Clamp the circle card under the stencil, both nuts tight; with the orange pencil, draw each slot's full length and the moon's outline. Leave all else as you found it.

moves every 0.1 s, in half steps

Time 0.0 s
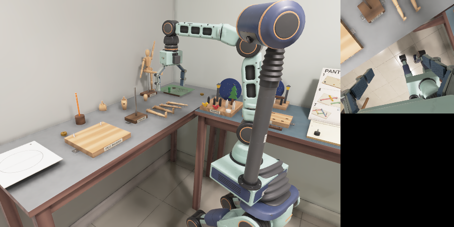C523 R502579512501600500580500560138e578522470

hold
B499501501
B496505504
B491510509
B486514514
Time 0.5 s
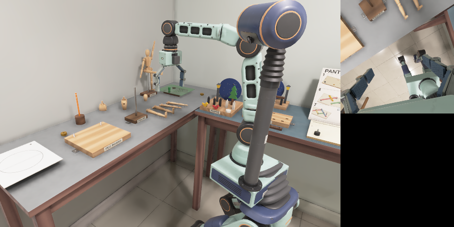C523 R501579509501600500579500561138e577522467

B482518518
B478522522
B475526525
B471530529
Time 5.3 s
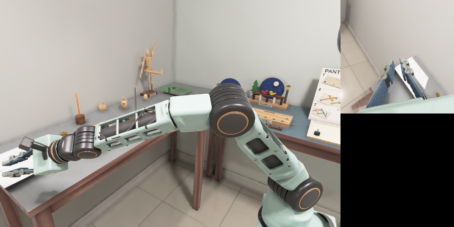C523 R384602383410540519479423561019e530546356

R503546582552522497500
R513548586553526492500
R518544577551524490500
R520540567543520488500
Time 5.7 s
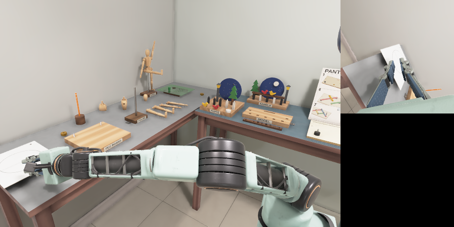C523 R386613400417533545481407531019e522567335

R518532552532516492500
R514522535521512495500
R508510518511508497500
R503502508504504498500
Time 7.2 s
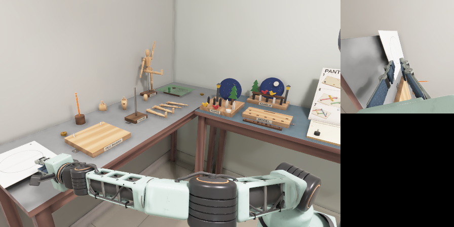C523 R388621409423528558478404516019e519580329

R479556508
R478552509
R476538511
R478520515
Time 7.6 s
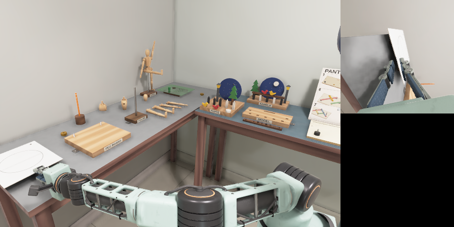C523 R383630411423527557478404516019e514590331

R478508518
R477506516
R477506516
R479504516
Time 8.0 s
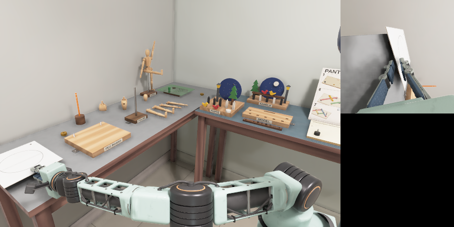C523 R378631415423528557478404516019e510592337

R488502510
hold
hold
R500500500
R499500501500500503481
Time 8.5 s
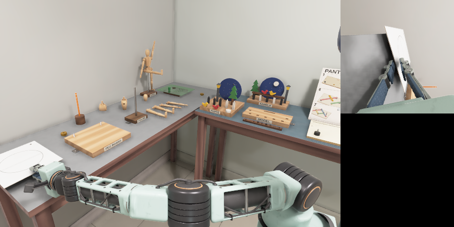C523 R377632416423528557478404516019e509593339

R495496506503498508500
R492490509509498514500
R493486507513500518500
R497486500513500518500
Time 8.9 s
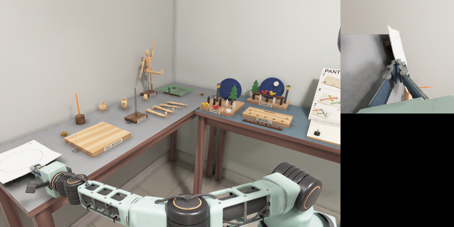C523 R376630418420517558486402511002e509604336

R498486496509500514500
R500484497507500510500
R500480500506500508500
R500472500507500510500
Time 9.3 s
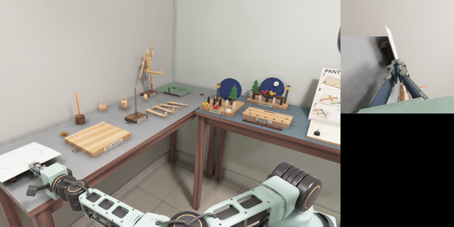C523 R376626417419508558494400505001e509614334

R501452501507500510500
R509436505506500508500
R538444527503500506500
R566466550
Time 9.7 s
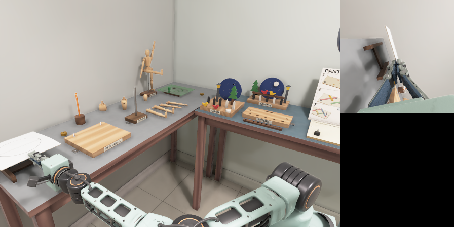C523 R379615419419501559500400501001e511614332

R582484562
R586494566
R584500562
R585500565500504500500
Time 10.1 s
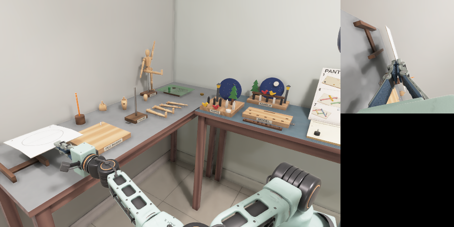C523 R398613433419500558500400501001e514614327

R585500565
R585500565
R586500566
R586500566
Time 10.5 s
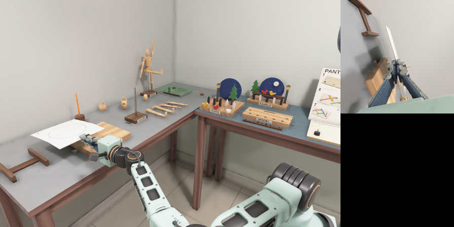C523 R414612445419500559500400501001e513615327

R583500563
R585500565
R583508563
R577520558e483524536
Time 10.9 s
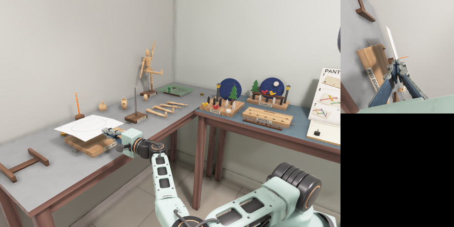C523 R435613461419500559500400501001e510615333

R552532538
R528538520
R510526510
hold
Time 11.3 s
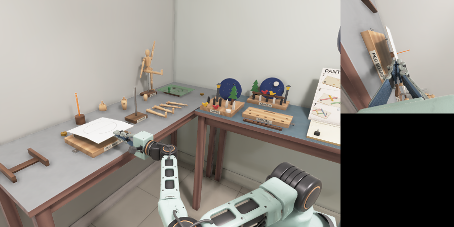C523 R443620466419500559500400501001e509621337

hold
hold
hold
hold
R499500499
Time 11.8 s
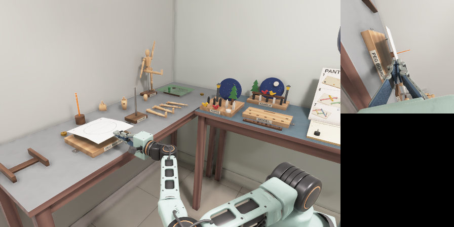C523 R443620466419500559500400501001e509621337

hold
hold
hold
R499506501
R497514506503500500500
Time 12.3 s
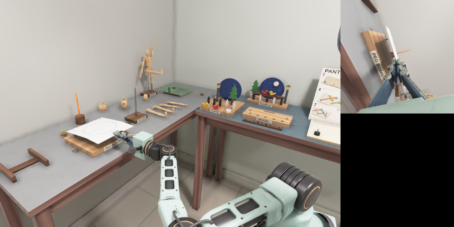C523 R443620466419500559500400501001e509621337

R497518506
R499518501
R500516500
R500516500
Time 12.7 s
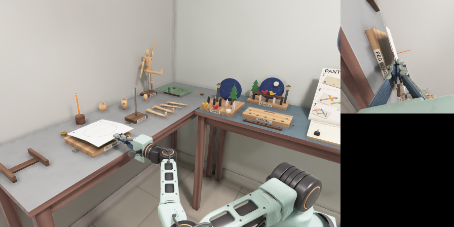C523 R442624467419500559500400500001e509625338

R500516500
R500516500
R499516499499500499500
R501518499497500497500
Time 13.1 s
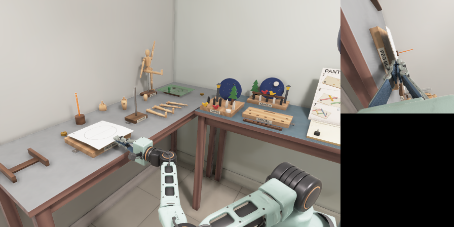C523 R442627467419500559500400500001e509627338

R501518499
R500516500500500497500
R500516500498500496500
R500514500
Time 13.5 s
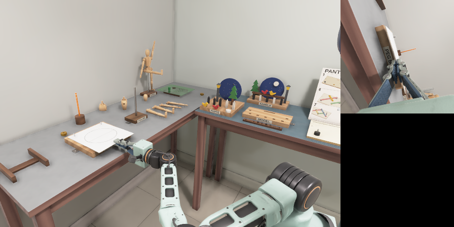C523 R443631467419503559498400501001e509628338

R500508500
R500504500
hold
hold
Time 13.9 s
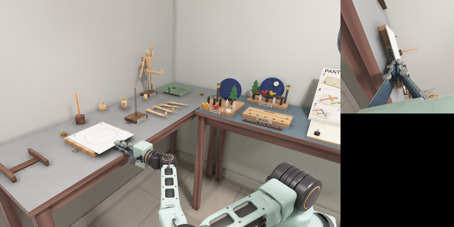C523 R443632467419503559497400502001e509628338

R500500500500500500510
R500500500500500500507
hold
hold
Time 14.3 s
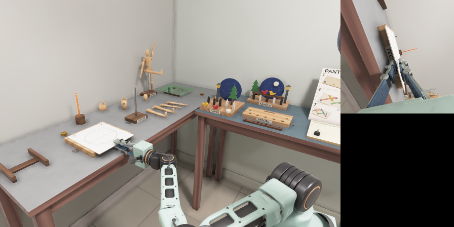C523 R443632467419503559497400502013e509628338

R503500497
R518500487e508504486
R534496475e515506473
R539484473e514496470
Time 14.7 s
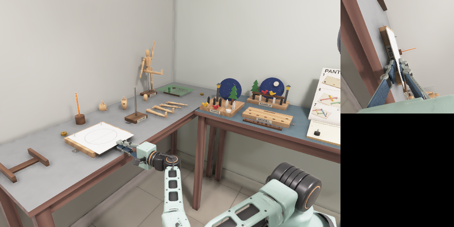C523 R448631463419503559497400502013e511629335

R532468478e508476477
R517438497497504500500e498448485
R505422518496510499532
R516434556489530500500
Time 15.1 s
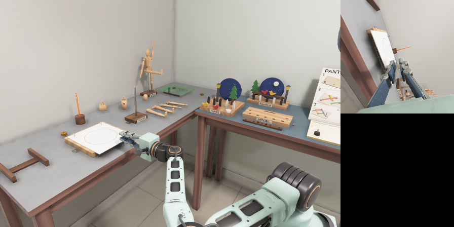C523 R451618464423505564497400504018e511619332

R536460588482550502500
R548478604477560504500
R554488613477566504500
R559490612476566505500
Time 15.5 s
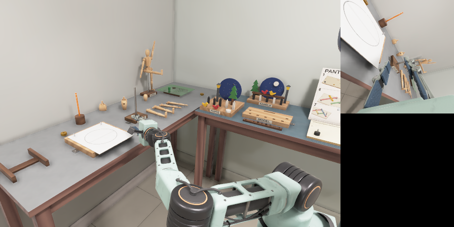C523 R461614487458516589506402520045e509595337

R559490601478562507500
R555490581478552507500
R548494560479540508500
R546492548476534511500
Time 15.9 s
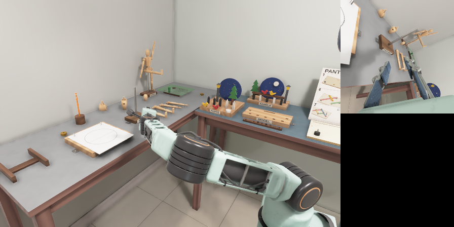C523 R473612503490529595520407531045e511573355

R543496542472530512500
R534494531468524514500
R523498519467518515500
R516498509463518520500
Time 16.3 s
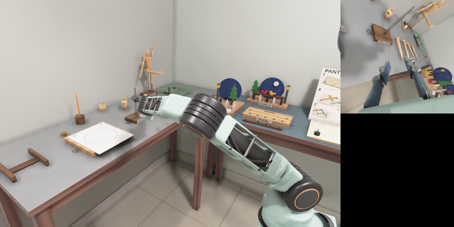C523 R480611509502550586537419546045e519555373

R509502505458520521500
R500502503457520523500
R493504499456518524500
R488506495454518526500
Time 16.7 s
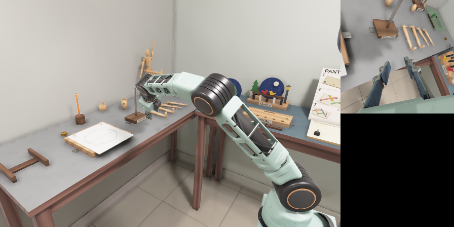C523 R479611509502576565557445561045e528547391

R488510495453520527500
R488512495456520527500
R494510497461520527500
R510504495464518527500
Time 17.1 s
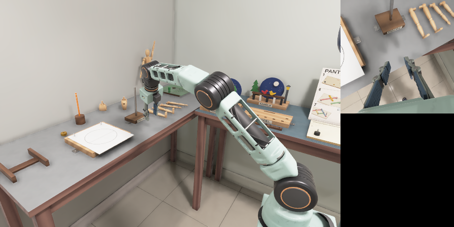C523 R477613508493592539575478563045e533549407

R522496493467516527500
R525490493475514521500
R520492494482510513500
R510496495490504507500
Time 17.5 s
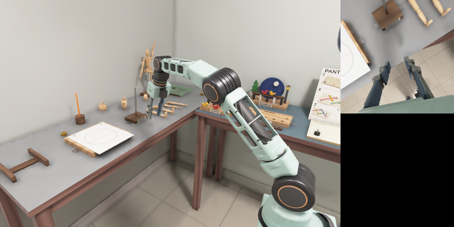C523 R482611506483596525582499558045e539547414

hold
hold
hold
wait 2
R501502501
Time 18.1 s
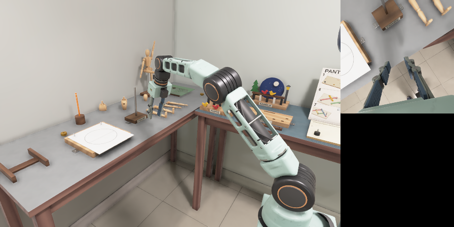C523 R482611506483595524582500558045e540547414

hold
hold
hold
R501498501
R501490501e499492499
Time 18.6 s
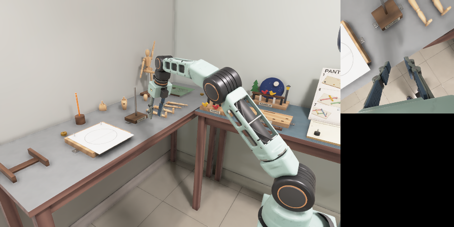C523 R482611507483596524582500558045e540547414

R500478500e499478499
R499466499e499464499
R500458500e500458500
R500450500e501458501
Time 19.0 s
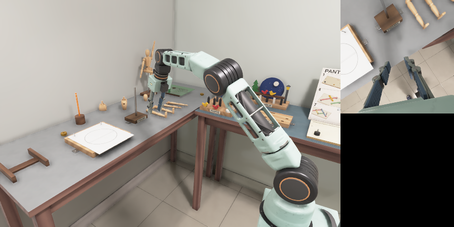C523 R482603506483595524582500558045e540540414

R500446500e501460501
R500454500e500460500
R500462500e500460500
R500462500e500458500
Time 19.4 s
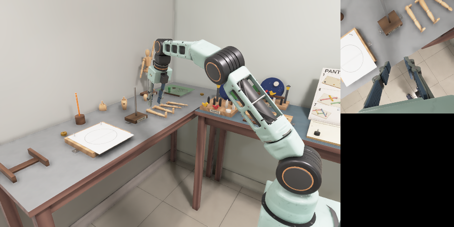C523 R482593506483596524582500558045e540531414

R500458500e500458500
R500456500e500458500
R500460500e500460500
R500460500e500460500
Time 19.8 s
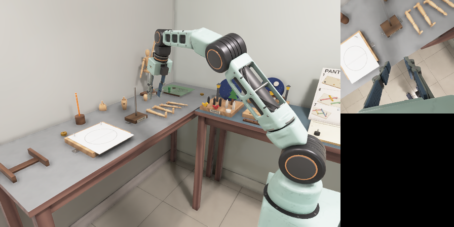C523 R482584506483596524582500558045e540522414

R500464500e500460500
R500462500e500458500
R501458501e500460500
R500460500e500460500
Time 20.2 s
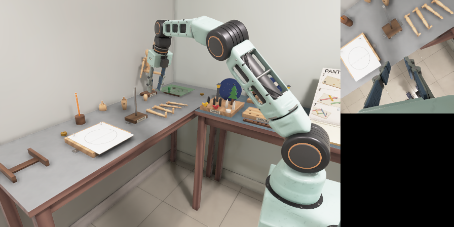C523 R483575507483595524582500558045e540514414

R500460500e500460500
R500462500e500460500
R500462500e500462500
R500466500e499462499
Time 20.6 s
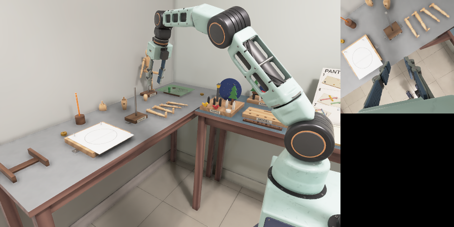C523 R482567506483596524582500558045e540505414

R500472500e499460499
R500486500e499474499
hold
hold
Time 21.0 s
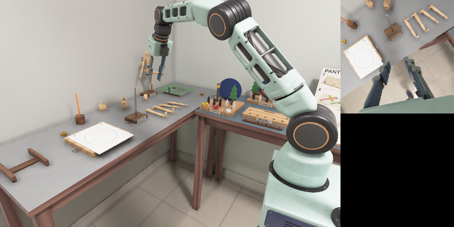C523 R483564506483596524582500558045e540499414

hold
hold
hold
B502499499
B506497495
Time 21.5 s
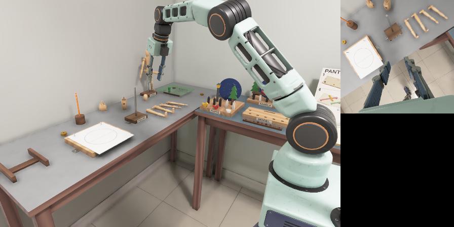C523 R483564507483595524582500558045e539500414

R499500501 B514494489
B522490483
B530486477
B536483471
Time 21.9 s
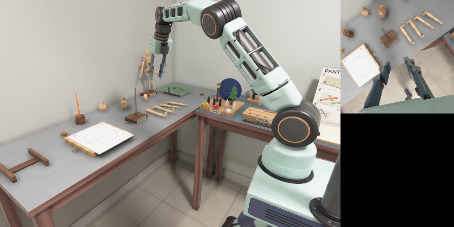C523 R484564523484595525585500553045e536500424

B543480466
B548477461
B552474458
B557472454
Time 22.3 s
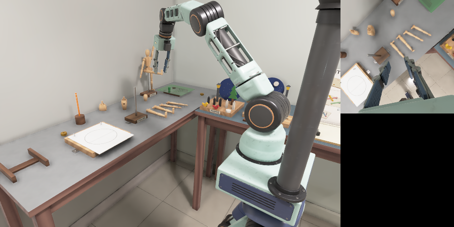C523 R490564555488595527591500542045e530500450

B560471452
B561470451
B563469449
B563469449
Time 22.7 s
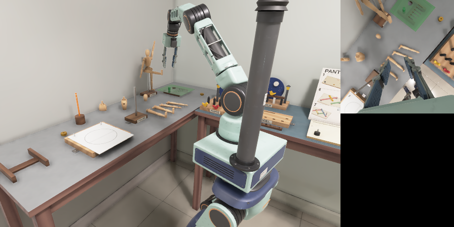C523 R502564594492596528596500528045e526500484

B562469450
B562469450
B558472453
B555473455
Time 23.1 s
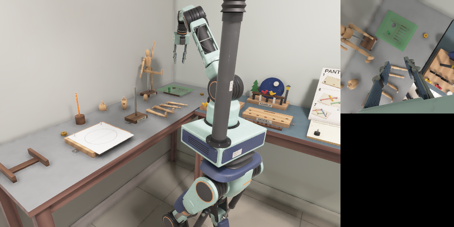C523 R520564631496596529599500514045e528500518

B551475459
B546478464
B540481468
B534484473
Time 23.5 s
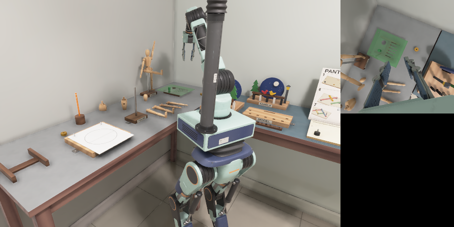C523 R537564655499596529600500503045e533500544

B527487478
B520491484
B513495489
hold
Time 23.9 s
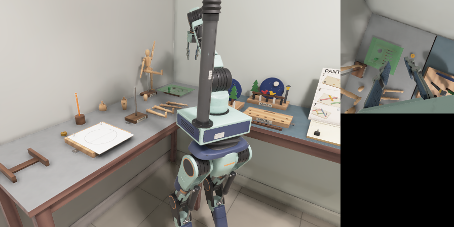C523 R544564664500596529600500499045e536500556

hold
hold
hold
hold
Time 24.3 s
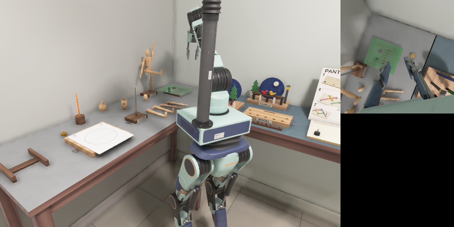C523 R544564664500596530600500499045e536500556

hold
hold
R483520503500496500500
R465542508500492500500
R445566512500486500500
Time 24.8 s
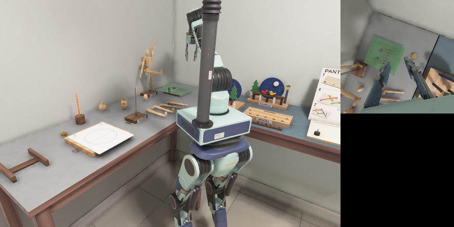C523 R541568665500596529600500502045e534501556

R433580514500482500500
R427588514500482500500
R424590517500482500500
R424590517500480500500
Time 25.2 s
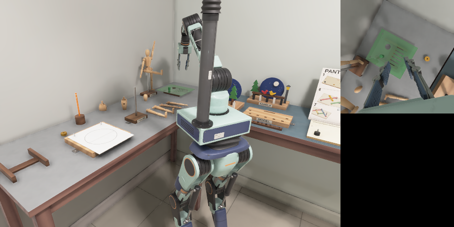C523 R527584667496596529599500513045e529507561

R423590516500480500500
R428586515501482501500
R430582514501482501500
R445566512501486501500
